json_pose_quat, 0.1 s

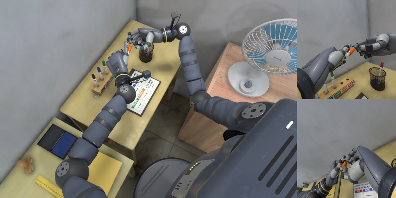R 598 -242 252, -2 99 -15, 100 1 -6, 13, tips 17 27 106, 17 67 107, 6 44 75, -10 40 66, -21 39 60. L 623 -216 192, 45 -64 -62, -80 2 -60, 0, tips 62 -91 87, 22 -43 68, 5 -48 61, -13 -44 54, -29 -45 53. Base. Camera 192 112 869, 28 -34 -90, -72 -70 4
{"right": {"position": [0.598, -0.242, 0.252], "rotation": [0.480, -0.548, -0.525, -0.440], "gripper": 0.013, "thumb": [0.017, 0.027, 0.106], "index": [0.017, 0.067, 0.107], "middle": [0.006, 0.044, 0.075], "ring": [-0.010, 0.040, 0.066], "little": [-0.021, 0.039, 0.060]}, "left": {"position": [0.623, -0.216, 0.192], "rotation": [0.020, 0.550, -0.712, 0.436], "gripper": 0.000, "thumb": [0.062, -0.091, 0.087], "index": [0.022, -0.043, 0.068], "middle": [0.005, -0.048, 0.061], "ring": [-0.013, -0.044, 0.054], "little": [-0.029, -0.045, 0.053]}, "base": [0.000, 0.000, 0.000]}

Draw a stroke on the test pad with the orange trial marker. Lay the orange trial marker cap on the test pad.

{"right": {"position": [0.600, -0.243, 0.251], "rotation": [0.524, -0.567, -0.507, -0.383], "thumb": [0.017, 0.026, 0.106], "index": [0.018, 0.067, 0.108], "little": [-0.022, 0.039, 0.059]}, "left": {"thumb": [0.063, -0.090, 0.088], "index": [0.022, -0.046, 0.063], "middle": [0.005, -0.050, 0.060], "ring": [-0.012, -0.045, 0.054], "little": [-0.029, -0.046, 0.053]}}
